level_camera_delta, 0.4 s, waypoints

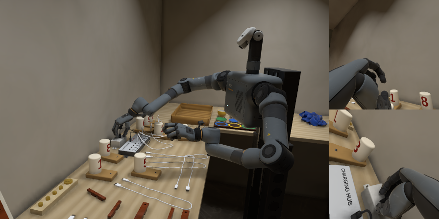R -247 541 1390, -14 99 2, -91 -12 -39, 20, tips 17 28 124, 25 64 125, 6 65 124, -13 40 66. L 14 422 1098, -85 47 23, 51 69 51, 8, tips 17 -29 108, 25 -64 109, 6 -44 75, -13 -40 67. Base. Camera 607, 1 26 97, 100 -3 0

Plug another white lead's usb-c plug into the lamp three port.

R500454499499499500504t500498500i500503500m500502500r500500499 L500500500500500500501t500501500i500500500m500500500r500500499 B500500500
